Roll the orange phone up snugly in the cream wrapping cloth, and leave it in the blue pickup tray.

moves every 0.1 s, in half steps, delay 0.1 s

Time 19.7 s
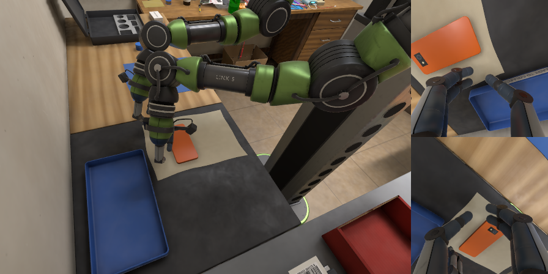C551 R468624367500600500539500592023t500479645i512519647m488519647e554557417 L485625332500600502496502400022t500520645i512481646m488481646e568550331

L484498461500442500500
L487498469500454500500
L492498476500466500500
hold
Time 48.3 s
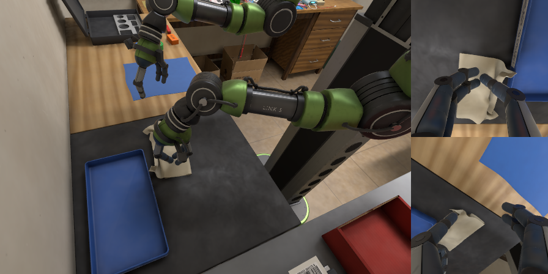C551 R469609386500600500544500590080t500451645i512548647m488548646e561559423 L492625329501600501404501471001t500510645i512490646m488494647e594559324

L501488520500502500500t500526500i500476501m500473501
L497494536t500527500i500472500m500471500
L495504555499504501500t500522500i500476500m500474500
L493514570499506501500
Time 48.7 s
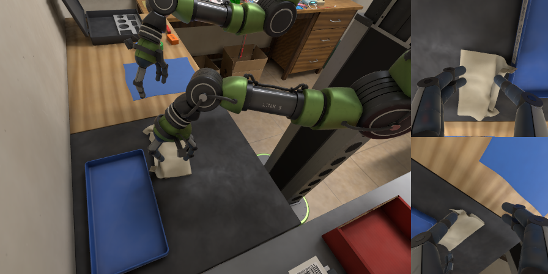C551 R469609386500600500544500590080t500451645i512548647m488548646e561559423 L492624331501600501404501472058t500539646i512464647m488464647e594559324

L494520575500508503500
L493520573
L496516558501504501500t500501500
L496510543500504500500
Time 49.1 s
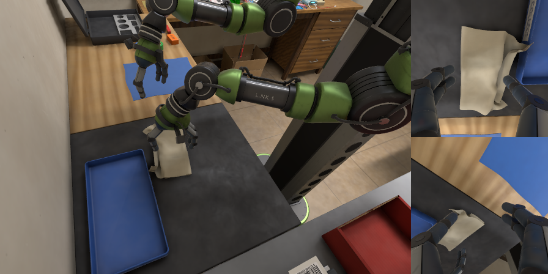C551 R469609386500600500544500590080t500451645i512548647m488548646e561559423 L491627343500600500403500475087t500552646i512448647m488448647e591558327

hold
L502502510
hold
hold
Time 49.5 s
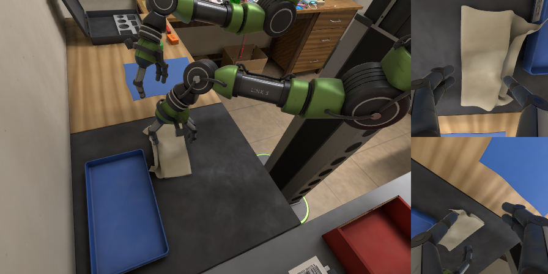C551 R469609386500600500544500590080t500451645i512548647m488548646e561559423 L490628348500600500403500477087t500553646i512448647m488448647e589558329

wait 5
L501500499
L501504499
L501508499
L499510499
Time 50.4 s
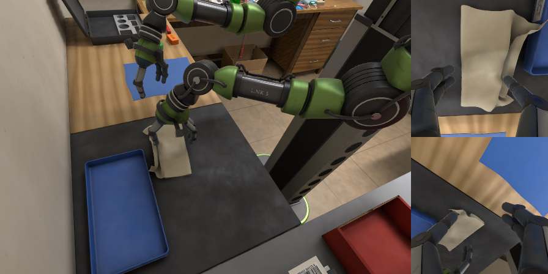C551 R469609386500600500544500590080t500451645i512548647m488548646e561559423 L490629348500600500403500477087t500553646i512448647m488448647e589558329

L499510499
L499512499
L501512499501500499500
L503512500
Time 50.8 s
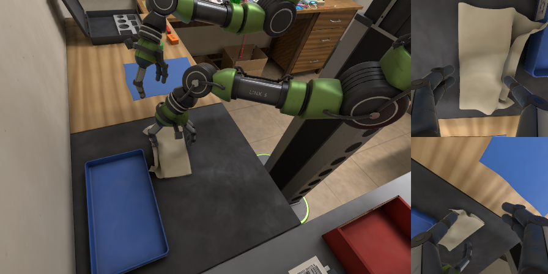C551 R469609386500600500544500590080t500451645i512548647m488548646e561559423 L490631348501600500403501477087t500553646i512448647m488448647e588558329

L503512500
L503514500
L503514500
L500514500
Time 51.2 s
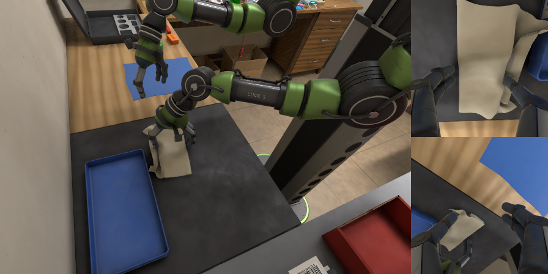C551 R469609386500600500544500590080t500451645i512548647m488548646e561559423 L490633348501600501403501477087t500553646i512448647m488448647e587557329

L500512500
L503512500
L503508500
L503508500
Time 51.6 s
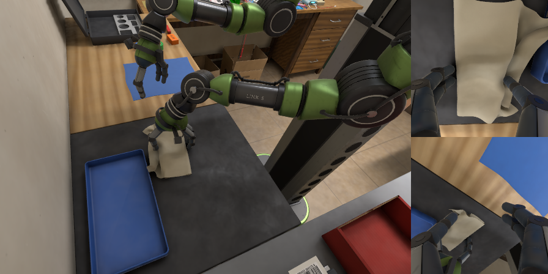C551 R469609386500600500544500590080t500451645i512548647m488548646e561559423 L489635348501600501403501477087t500553646i512448647m488448647e587557329

L503498500
hold
hold
hold
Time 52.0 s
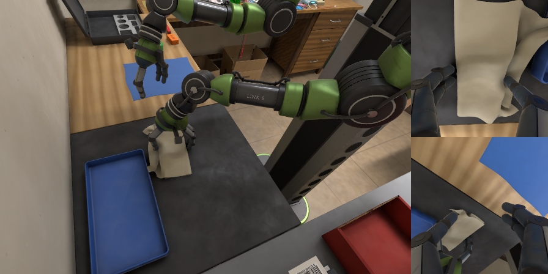C551 R469609386500600500544500590080t500451645i512548647m488548646e561559423 L490635348501600500403501477088t500553646i512448647m488448647e587557329

hold
hold
L503504500
L501508499
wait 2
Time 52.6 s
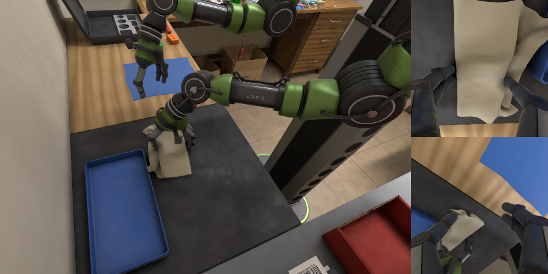C551 R469609386500600500544500590080t500451645i512548647m488548646e561559423 L489635348501600500403501477087t500553646i512448647m488448647e587557329

Lt500501500
hold
Li500501500
Lm500501500
Lt500495500i500505500m500505500
hold
Lt500495500i500505500m500505500
Lt500494500i500506500m500506500
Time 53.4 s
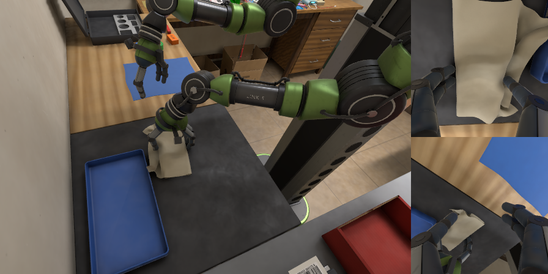C551 R469609386500600500544500590080t500451645i512548647m488548646e561559423 L489635348500600500403501477085t500551645i512449646m488449646e586557329

L506506500t500494500
Lt500494500i500506500m500506500
Lt500494500i500506500m500506500
Lt500494501
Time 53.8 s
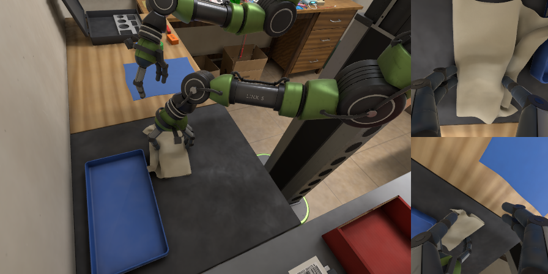C551 R469609386500600500544500590080t500451645i512548647m488548646e561559423 L489635348501600500403501477077t500548645i512454646m488454646e586557329

Lt500494501i500506501m500506501
Lt500494501
Lt500499500m500505500
Li500505500
Lt500499500
Lt500499500i500505500m500505500
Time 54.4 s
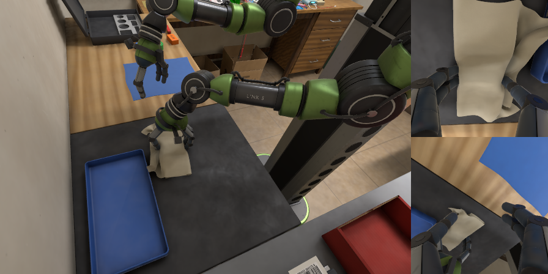C551 R469609386500600500544500590080t500451645i512548647m488548646e561559423 L490635348501600500403501477072t500547645i512457647m488458647e586557329

Li500501500
Lt500494500i500504500m500504500
Lt500489500i500508500m500508500
Lt500484499i500511499m500511499
Lm500512499
Li500512499
Lt500485499
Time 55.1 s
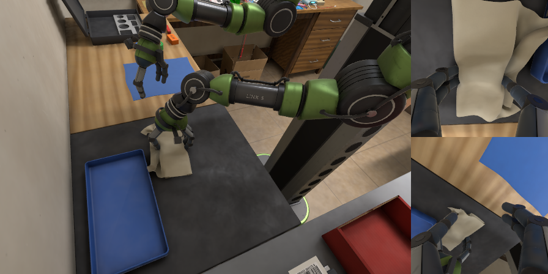C551 R469609386500600500544500590080t500451645i512548647m488548646e561559423 L489635348501600501403501477071t500546645i512457646m488458646e586557329

L504504498
L504502498
L504496498
L504488498t500485499
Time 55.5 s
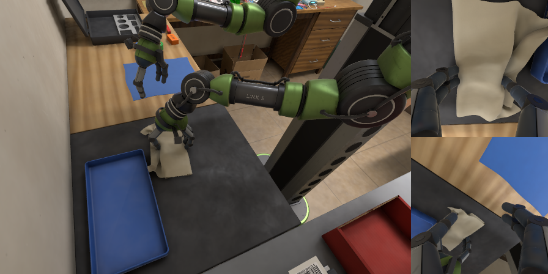C551 R469609386500600500544500590080t500451645i512548647m488548646e561559423 L489635348501600501403501477071t500546645i512457647m488458647e586557329

L504478496
L502464489
L505456480t500485499m500512499
L506454467500498500500
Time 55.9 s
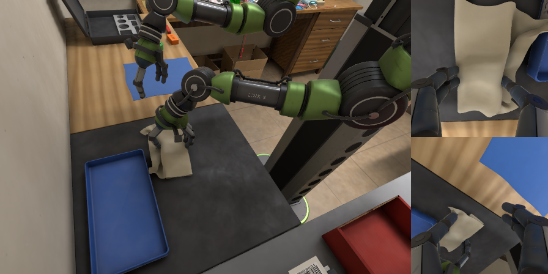C551 R469609386500600500544500590080t500451645i512548647m488548646e561559423 L490632347501600501403501477070t500545645i512457647m488458647e588557329

L508458450500496500500
L510470430499492501500
L512482416500490500500
L513490403500488500500
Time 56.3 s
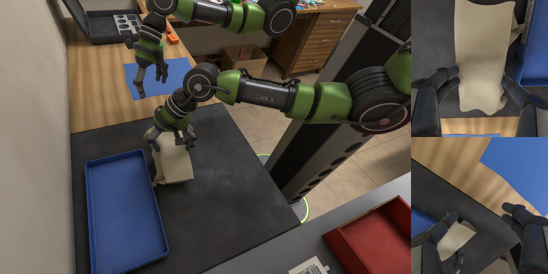C551 R469609386500600500544500590080t500451645i512548647m488548646e561559423 L491626338501600501403501474070t500545645i512457647m488458647e591558326

L514492399500488500500
L514494399497488500500
L513494403499488501500
L512496416499488501500
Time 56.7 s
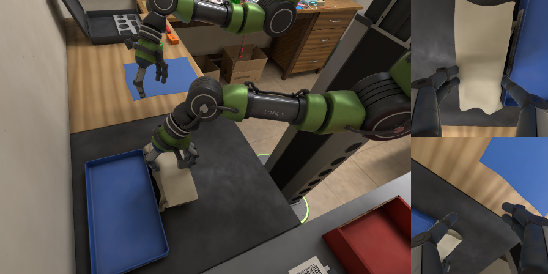C551 R469609386500600500544500590080t500451645i512548647m488548646e561559423 L492625322501600501405501467070t500545645i512457647m488458647e594559323

L511498434500490500500
L507496457i500513499
L505496477
hold
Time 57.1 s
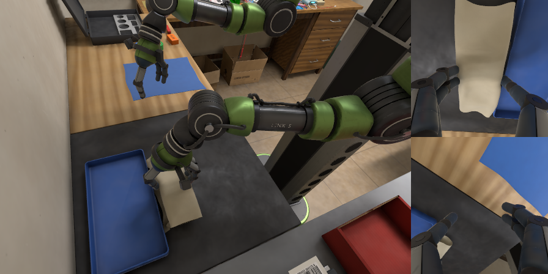C551 R469609386500600500544500590080t500451645i512548647m488548646e561559423 L494624311501600501407501463069t500545645i512457647m488458647e596559321

hold
hold
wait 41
L494500495500500497500
L484502491501502496500
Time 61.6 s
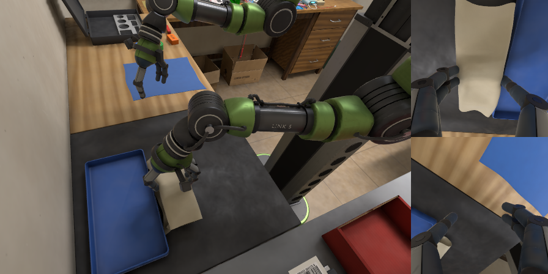C551 R469609386500600500544500590080t500451645i512548647m488548646e561559423 L494624311501600501407501463069t500545645i512458647m488458647e596559321

L469504483504504490500
L456508477505504486500
L448508471505504483500
L445510471506504481500
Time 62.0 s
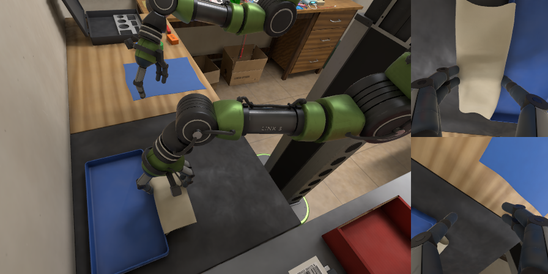C551 R469609386500600500544500590080t500451645i512548647m488548646e561559423 L490626308506600502407506464069t500545645i512458647m488458647e588558320

L446508473506504481500
L446506476508502483500
L449506478506502484500
L452506481505500486500
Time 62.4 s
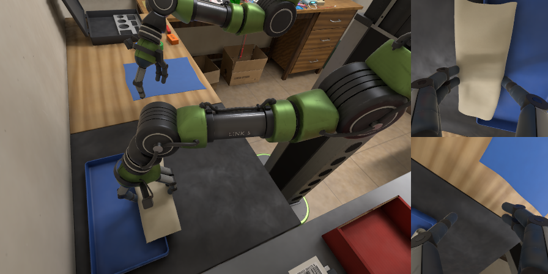C551 R469609386500600500544500590080t500451645i512548647m488548646e561559423 L480628304517598506408518467069t500545645i512458647m488458647e571552317

L455506484
L460504485
L464504486500500503500
L467506486498500509500
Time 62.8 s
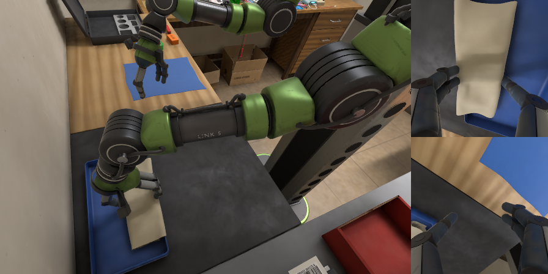C551 R469609386500600500544500590080t500451645i512548647m488548646e561559423 L472629301524597508409525467069t500545645i512458647m488458647e557543314

L471506487496500513500
L473506489492500517500
L478508491492500520500
L480508492493500523500
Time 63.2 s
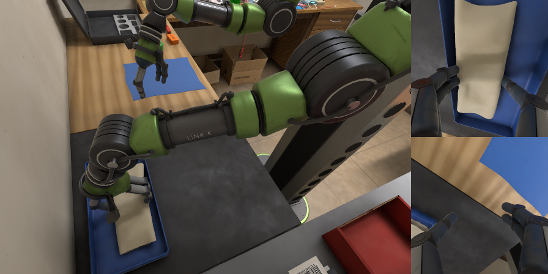C551 R469609386500600500544500590080t500451645i512548647m488548646e561559423 L467631299518598506408519467069t500545645i512458647m488458647e552540313

L484510494493500523500
L486508495492500520500
L491508498494500516500
L496506499496500510500
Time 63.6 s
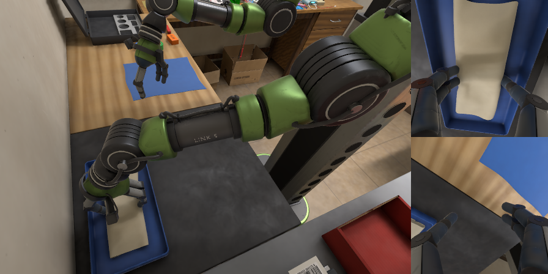C551 R469609386500600500544500590080t500451645i512548647m488548646e561559423 L463633297506600502406506466069t500545645i512458647m488458647e555542314

L500502500497500506500
hold
L503498500
hold
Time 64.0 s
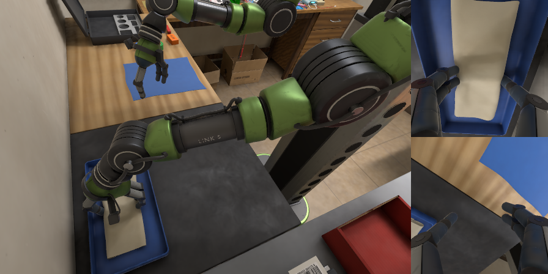C551 R469609386500600500544500590080t500451645i512548647m488548646e561559423 L462634297501600500406501466069t500545645i512458647m488458647e557543314

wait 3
Lt500488499i500510499m500510499
Lt500496500i500502500m500502500
Lt500504501i500495500m500495500
Lt500505501i500494500m500493500
Lt500506501i500493500m500493500
Lt500503500i500496500m500496500
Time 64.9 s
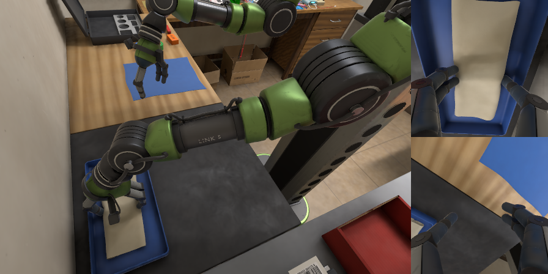C551 R469609386500600500544500590080t500451645i512548647m488548646e561559423 L462634297501600500406501466076t500548646i512454647m488454647e557543314

Li500499500m500499500
hold
L503494500t500498500i500503500m500502500
L503486500t500494500i500506500m500505500
L503472500t500493500m500506500
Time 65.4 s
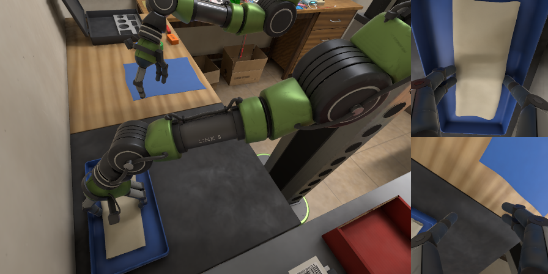C551 R469609386500600500544500590080t500451645i512548647m488548646e561559423 L462634297501600500406501466080t500550646i512452647m488452647e557543314

L504456501i500504500
L509444502t500504500i500496500m500496500
L517436508500498500500
L538432515500494500500
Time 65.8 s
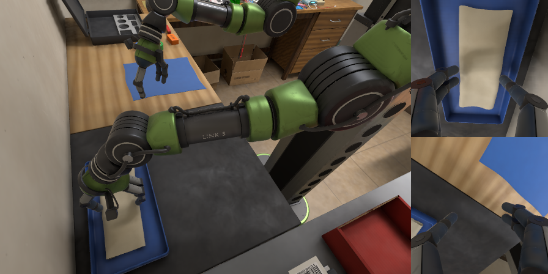C551 R469609386500600500544500590080t500451645i512548647m488548646e561559423 L463626297501600500406501466075t500546646i512454647m488454647e560546315

L556428524500492500500
L574426529500488500500
L584426533500488500500
L588428534500486500500
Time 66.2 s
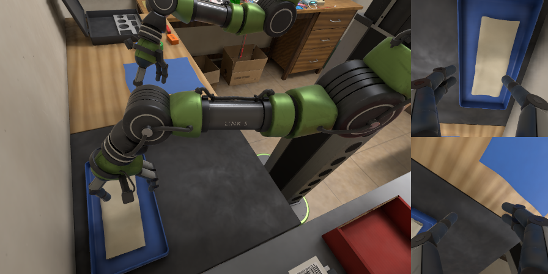C551 R469609386500600500544500590080t500451645i512548647m488548646e561559423 L471615301500600500408500461081t500550646i512452647m488451647e572552317

L585430534501488499500
L572442531501488499500
L555456523
L536474514500494497500
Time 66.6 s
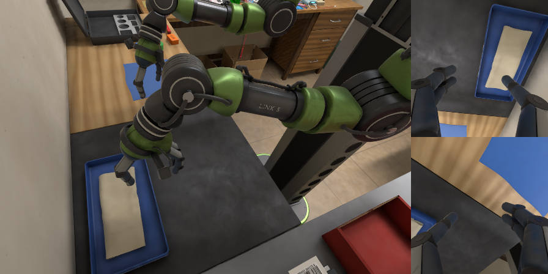C551 R469609386500600500544500590080t500451645i512548647m488548646e561559423 L485604306500600500411500455081t500550646i512451647m488451647e585557320

hold
hold
hold
hold
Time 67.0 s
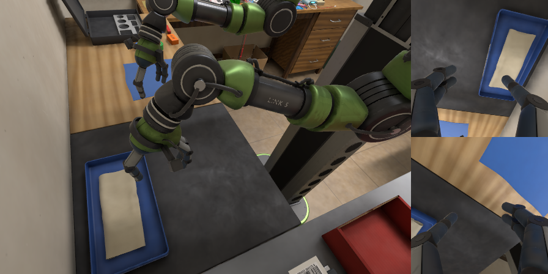C551 R469609386500600500544500590080t500451645i512548647m488548646e561559423 L488602307501600500412501453081t500550646i512451647m488451647e588558321

hold
hold
hold
hold
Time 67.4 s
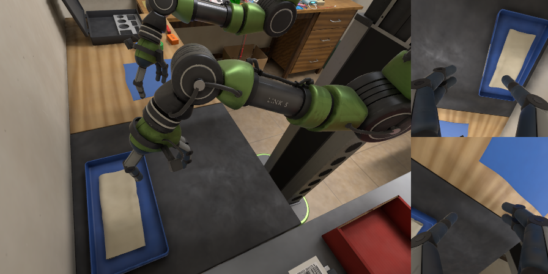C551 R469609386500600500544500590080t500451645i512548647m488548646e561559423 L488602307501600500412501453081t500550646i512451647m488451647e588558321

hold
hold
hold
hold
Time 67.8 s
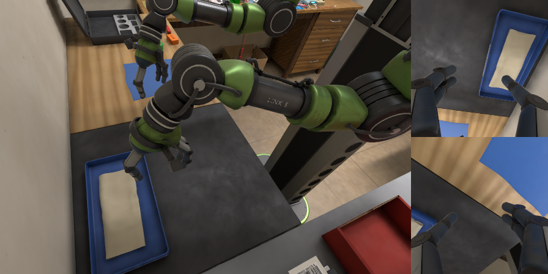C551 R469609386500600500544500590080t500451645i512548647m488548646e561559423 L488602307501600500412501453081t500550646i512451647m488451647e588558321

done
